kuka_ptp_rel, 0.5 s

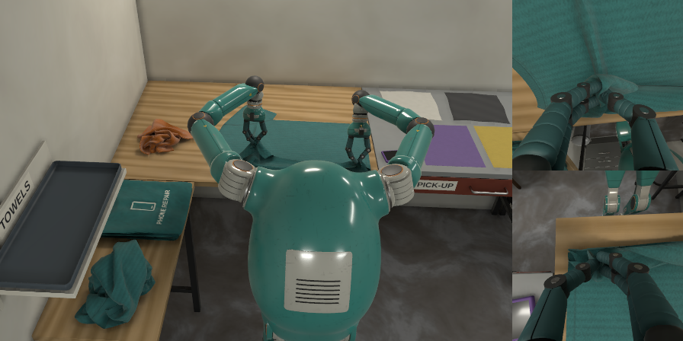R joints 105 54 -76 72 112 -108 -47, 505 -201 856, -50 0 -87, 0 100 0, 0, tips 0 -7 145, 12 7 147, -12 9 146. L joints 104 56 -63 75 -87 101 -59, 582 210 883, -13 0 -99, -20 -98 2, 0, tips 0 12 145, 12 -1 146, -12 -2 146. Torso joints 386. Base. Camera -1081 133 2074, 77 3 -63, 4 -100 0

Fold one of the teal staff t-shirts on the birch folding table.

R: PTP_REL {A1 0.96, A2 -4.79, A3 -4.61, A4 -10.60, A5 1.69, A6 -0.99, A7 -6.49}
L: PTP_REL {A1 0.34, A2 -6.50, A3 -2.08, A4 -13.38, A5 -2.21, A6 -1.21, A7 -9.47}
SET_torso({t1 1.4})
